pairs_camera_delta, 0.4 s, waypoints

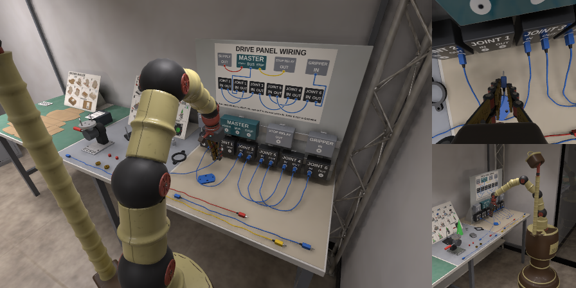R 8 59 1101, 13 75 65, 81 29 -50, 13. Base. Camera 736, -3 -84 -54

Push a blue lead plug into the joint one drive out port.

position x=+34 y=-9 z=+32 rotation rx=+0.2 ry=-6.3 rz=-4.2 grip=-13 | base forward=+0 left=+0 turn_left=+0.0
